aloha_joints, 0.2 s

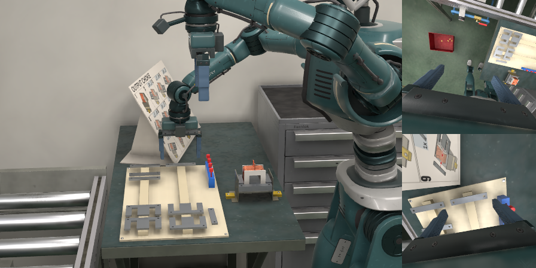R joints 85 62 -114 85 -94 63 -66, 460 -423 57, 0 -7 -100, -100 -1 0, 104. L joints 134 46 -110 96 -59 100 -133, 430 234 442, 0 0 -100, 0 -100 0, 110. Torso joints 482. Base. Camera 515 1585 788, -6 -95 -31, -100 6 -1
[2.347, 0.801, -1.920, 1.671, -1.028, 1.749, -2.315, 1.00, 1.475, 1.085, -1.982, 1.480, -1.641, 1.101, -1.146, 0.94, 0.482, 0.000, 0.000, 0.000]

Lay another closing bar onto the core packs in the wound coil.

[2.346, 0.801, -1.920, 1.671, -1.028, 1.749, -2.315, 1.00, 1.463, 1.082, -1.984, 1.473, -1.647, 1.086, -1.145, 0.94, 0.482, 0.000, 0.000, 0.000]
